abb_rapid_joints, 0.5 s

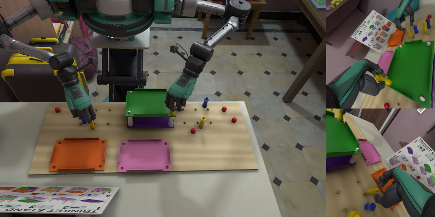R joints 83 53 -80 121 -123 63 -139, 486 -83 99, 1 0 -100, 86 51 1, 28, tips 15 25 124, 24 69 126, 6 69 125, -10 40 66, -21 39 59. L joints 69 84 -58 123 86 -52 -1, 472 245 149, 9 -1 -100, -76 64 -8, 5, tips 15 -39 123, 25 -61 125, 5 -56 124, -10 -43 56, -22 -42 51. Torso joints 218. Camera 1029 158 862, -60 5 -80, 2 100 5
T_ROB_R: MoveAbsJ [82.9,53.2,-80.0,120.6,-123.3,62.8,-139.3], vmax, fine, tool0;
T_ROB_R: g_MoveTo 28.2;
T_ROB_R: Set_thumb [14.7,25.4,123.8];
T_ROB_R: Set_index [24.0,68.7,125.7];
T_ROB_R: Set_middle [6.0,68.6,125.2];
T_ROB_R: Set_ring [-9.7,40.3,66.1];
T_ROB_R: Set_little [-21.1,39.2,59.4];
T_ROB_L: MoveAbsJ [68.6,83.6,-58.4,123.4,86.2,-51.5,-1.4], vmax, fine, tool0;
T_ROB_L: g_MoveTo 5.1;
T_ROB_L: Set_thumb [15.3,-38.7,122.7];
T_ROB_L: Set_index [25.2,-61.4,125.3];
T_ROB_L: Set_middle [4.9,-56.2,123.6];
T_ROB_L: Set_ring [-10.4,-42.7,56.0];
T_ROB_L: Set_little [-22.0,-41.9,51.0];
Set_torso [218.4];

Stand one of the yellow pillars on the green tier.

T_ROB_R: MoveAbsJ [79.8,52.9,-81.9,119.6,-127.7,59.9,-138.3], vmax, fine, tool0;
T_ROB_R: g_MoveTo 15.3;
T_ROB_R: Set_thumb [14.7,31.2,124.5];
T_ROB_R: Set_index [24.0,58.5,125.8];
T_ROB_R: Set_middle [6.0,61.1,125.2];
T_ROB_R: Set_ring [-9.8,40.8,65.4];
T_ROB_R: Set_little [-20.8,39.2,59.5];
T_ROB_L: MoveAbsJ [68.8,83.5,-58.0,123.5,86.9,-52.7,-1.4], vmax, fine, tool0;
T_ROB_L: g_MoveTo 11.3;
T_ROB_L: Set_thumb [14.9,-34.8,122.1];
T_ROB_L: Set_index [25.1,-64.8,124.6];
T_ROB_L: Set_middle [3.8,-60.0,123.7];
T_ROB_L: Set_ring [-10.7,-43.0,55.8];
T_ROB_L: Set_little [-21.5,-42.0,51.1];
